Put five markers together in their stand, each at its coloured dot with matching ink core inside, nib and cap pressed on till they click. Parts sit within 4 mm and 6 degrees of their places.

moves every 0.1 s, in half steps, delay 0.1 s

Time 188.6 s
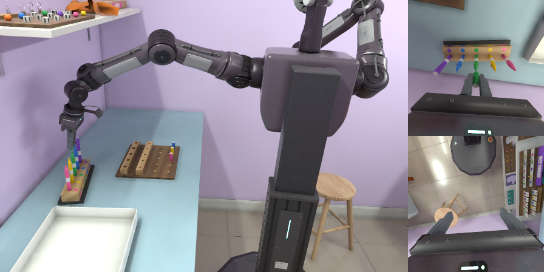C524 R606622604500600500401500515110e655503566 L381637520479598499504500400014e469540517

L502530499
L502526499
L504520499
L504518499
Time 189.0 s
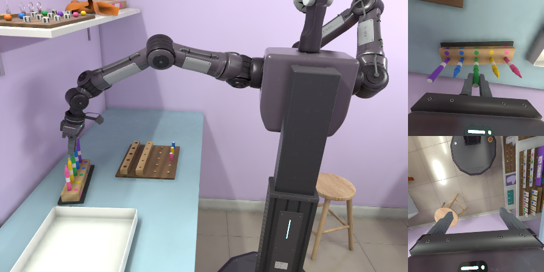C524 R606622604500600500401500515110e655503566 L381644520479598499504500400014e468544517

L503516497
L501516497
L501516497499500498500
L503522501
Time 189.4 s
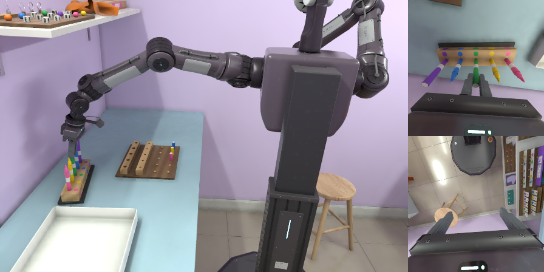C524 R606622604500600500401500515110e655503566 L380647519479598499505500400014e467546517

L503526501
L501530502
L501532504501502496500
hold
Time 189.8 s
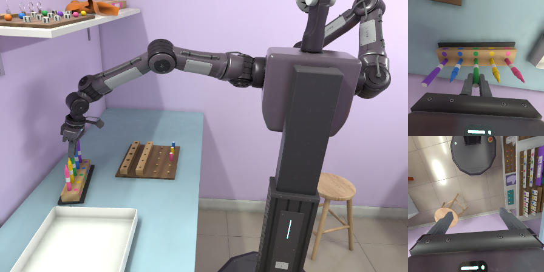C524 R607622604500600500401500515110e654503566 L380647519479598500505501400014e466549518

L503532503
L503522503
L503510503497500499500
L503498503
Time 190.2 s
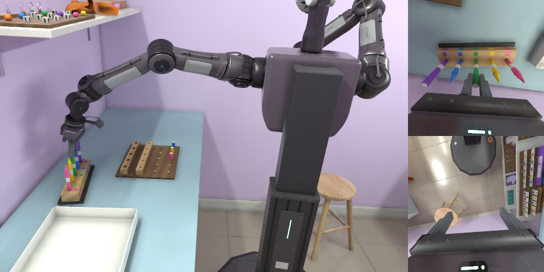C524 R607622604500600500401500515110e654503566 L380647519479598500504501400014e467549518

L504488501
L504486499
hold
L505492496
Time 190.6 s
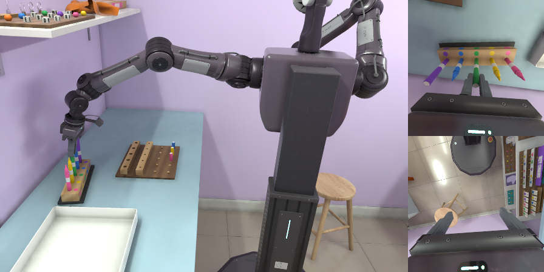C524 R606622604500600500401500515110e654503566 L380645520480598499505500400014e467546517

hold
L502498499
hold
hold
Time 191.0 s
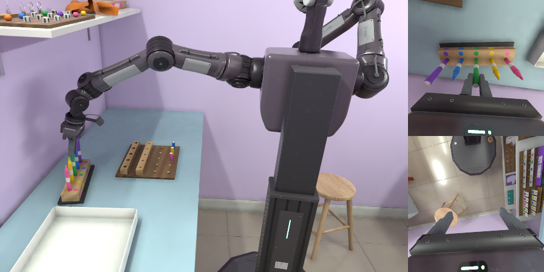C524 R606622604500600500401500515110e655503566 L380645520480598499505500400014e467546517

hold
hold
hold
L503504497500500500510
L501510497500500500511e498506507
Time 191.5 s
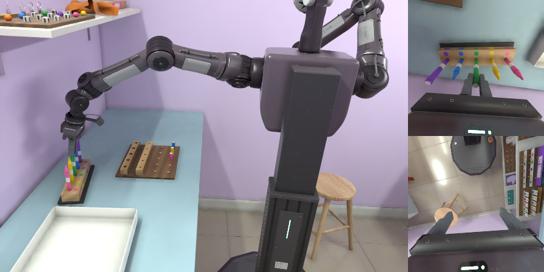C524 R606622604500600500401500515110e655503566 L381645520480598499505500400014e467545517

L502508499e497504510
hold
hold
L503496497501500502511
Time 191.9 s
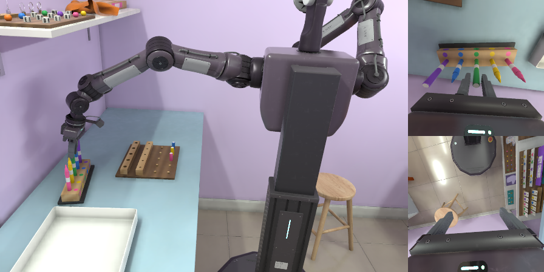C524 R606622604500600500401500515110e655503566 L381647520480598499504500400025e467546518

L503490497
L501480497
L502466499
L504456501
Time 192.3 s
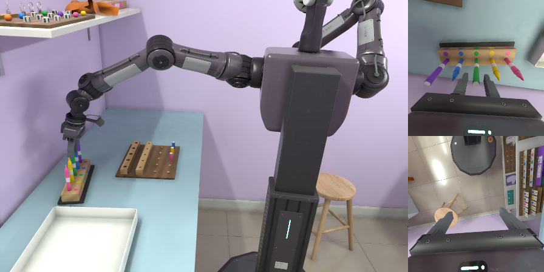C524 R606622604500600500401500515110e655503566 L380645520479598499504500400036e468544517

L511446509502504499500
L521442525502506499500
L538454548500510500500
L553472569500514500500
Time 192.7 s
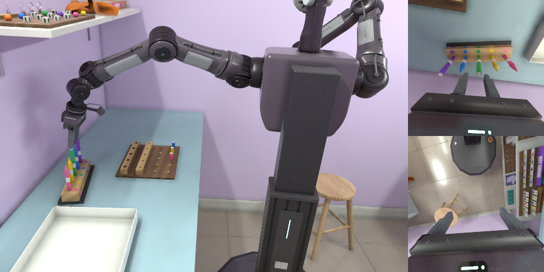C524 R606622604500600500401500515110e655503566 L383633523479598500502501400036e470536516

L562488576500516500500
L566498577500518500500e515470501
L571508573499518498500
L576512569501516497500
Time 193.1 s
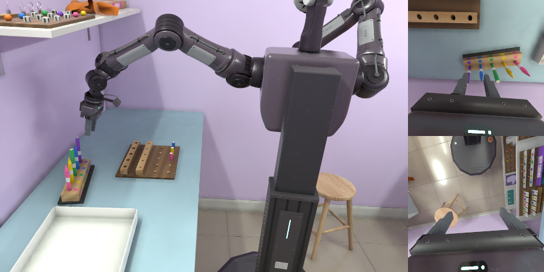C524 R606622604500600500401500515110e655503566 L395630540479598502490500401036e475527514

L581516563502516499500
L583520558500518500500
L586522553500518500500
L588524548502516499500
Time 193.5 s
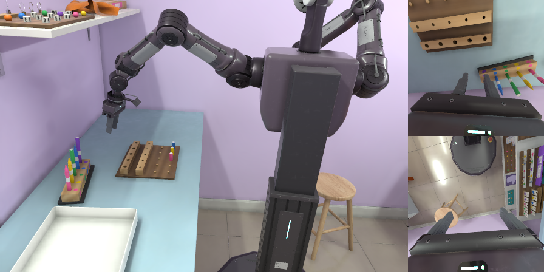C524 R606622604500600500401500515110e655503566 L413634555480598504477500403036e478524513

L591526543502516499500
L593526538500516500500
L597528530500516500500
L597532524500518500500
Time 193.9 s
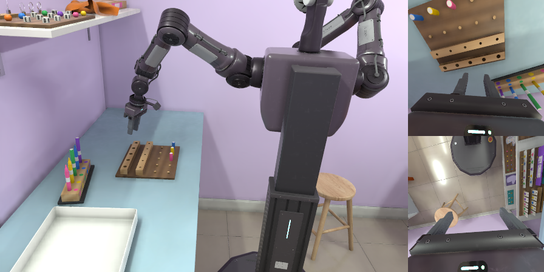C524 R606622604500600500401500515110e654503566 L433640565480598507465500406036e479523511

L598534520502518499500
L596538514501516497500
L594544508500514500500
L589548506500514500500
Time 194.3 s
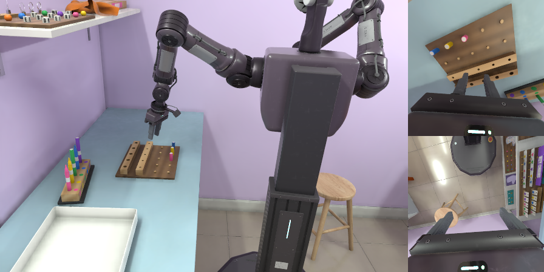C524 R606622604500600500401500515110e654503566 L454648570482598510452500412036e477525512

L573552503500512500500
L552552499500508500500
L529540499
L509524497500502500500
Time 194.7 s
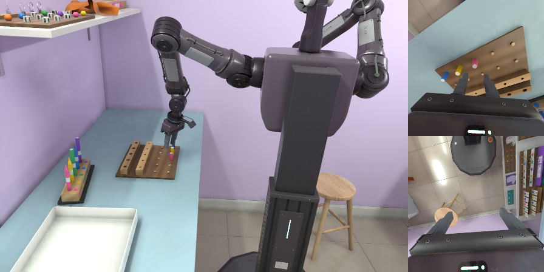C524 R606622604500600500401500515110e654503566 L470660572482598511445500416036e472531519

L503510497
L501504497
hold
hold
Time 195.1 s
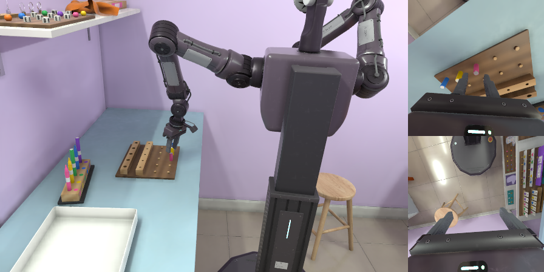C524 R606622604500600500401500515110e654503566 L471664572482598511444500417036e470534522

hold
L501510497
L501522497500500500489
L501534497
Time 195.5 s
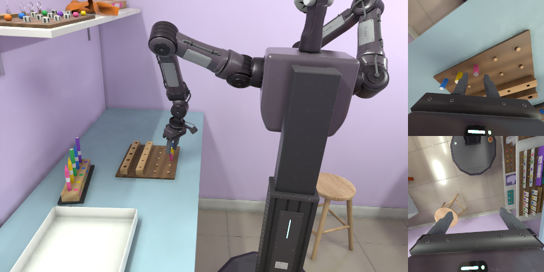C524 R606622604500600500401500515110e654503566 L471665572483598511444500417036e470534522

L501540497
L501534497
L501522497
hold
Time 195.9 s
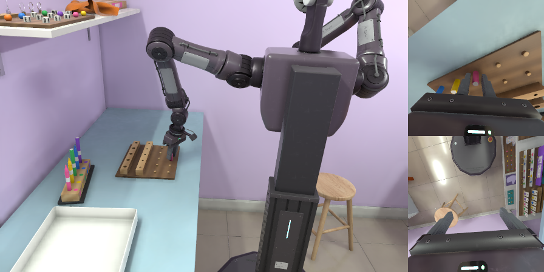C524 R606622604500600500401500515110e654503566 L471673572483598511444500417025e467540527

hold
L501498497502500499475
hold
L501498497500500500500
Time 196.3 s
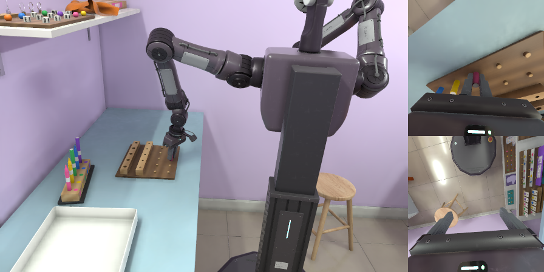C524 R606622604500600500401500515110e655503566 L471674572483598512444500417015e467540528

hold
L502496499
L502478499
L499458496
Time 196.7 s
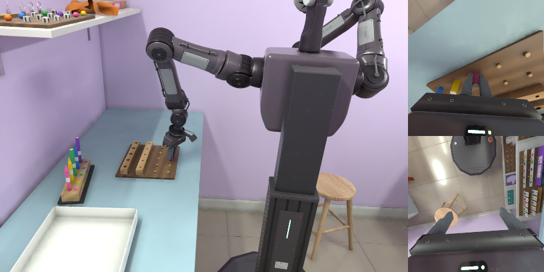C524 R606622604500600500401500515110e654503566 L471673572483598512444500417014e467540528

L487442492500498500500
L471436489500496500500
L447436482500492500500
L426440476500488500500
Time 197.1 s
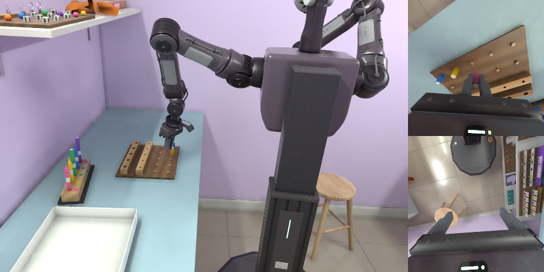C524 R606622604500600500401500515110e654503566 L466661570483598511446500416014e471532520

L416446470500486500500
L414452464500486500500
L414456459500486500500
L415458455500484500500
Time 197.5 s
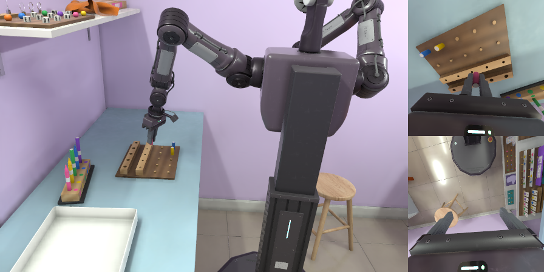C524 R606622604500600500401500515110e654503566 L447649563482598509455500410014e478523513

L416460451501484502500
L416462446501486502500
L419464443500486500500
L422466440500484500500
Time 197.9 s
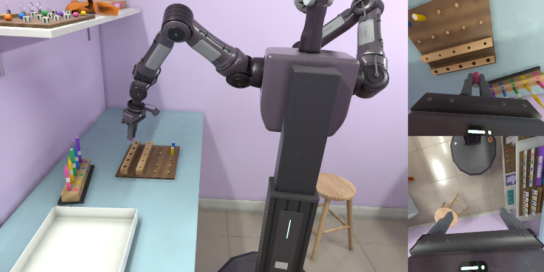C524 R606622604500600500401500515110e654503566 L428641552481598507466500406014e482520509

L425466435501484502500
L427466430499486503500
L431468426500486500500
L434472423500484500500
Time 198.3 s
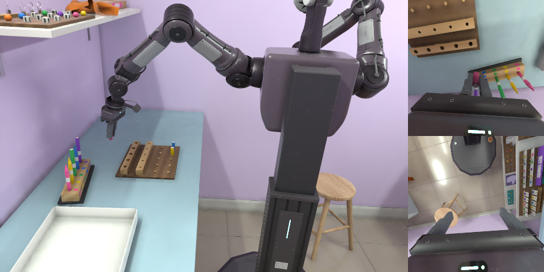C524 R606622604500600500401500515110e655503566 L411633537480598505477500403014e483520508

L439474419500484500500
L442476416500484500500
L445480413499484503500
L448486410499484503500
